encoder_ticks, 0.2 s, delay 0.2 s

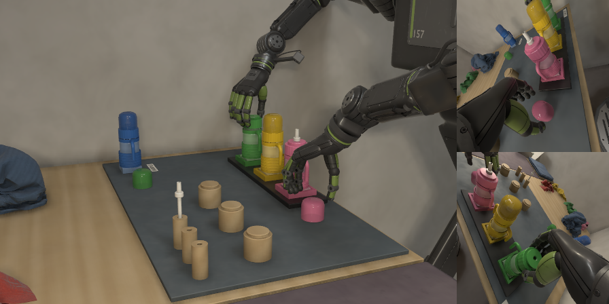R joints 41 103 -76 117 105 -20 -33, 326 -416 140, 1 -2 -100, 85 53 0, 46, tips 15 16 124, 21 78 125, 4 77 125, -12 70 122, -28 84 109. L joints 72 27 -111 113 -148 43 -129, 353 -30 72, 0 0 -100, -50 86 -1, 62, tips 15 -8 124, 21 -85 126, 4 -85 126, -13 -86 122, -28 -88 109. Torso joints 459. Base. Camera 903 904 470, -34 -90 -28, -93 36 -1
2509,3215,1180,3376,3244,1823,1668,46,15,16,124,21,78,125,4,77,125,-12,70,122,-28,84,109,2864,2352,788,3338,364,2542,586,62,15,-8,124,21,-85,126,4,-85,126,-13,-86,122,-28,-88,109,459,0,0,2048

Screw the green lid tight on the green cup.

2461,3230,1199,3438,2753,1862,2286,32,19,55,112,20,54,119,5,62,122,-12,70,122,-28,84,109,2866,2352,789,3340,366,2543,586,62,15,-8,125,21,-85,126,4,-85,126,-13,-86,122,-28,-88,109,458,0,0,2048
